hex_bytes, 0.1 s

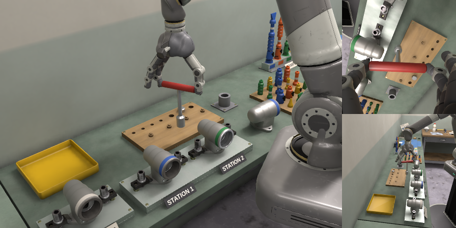R -2 506 1053, 1 100 0, -87 1 49, 113, tips 0 -72 176, 30 95 176, 0 65 178, -30 101 174. Camera 1567, -2 50 86, 100 5 0

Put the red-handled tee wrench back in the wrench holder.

6DD82880F8048009B75B9800800800800800800800800800800800800
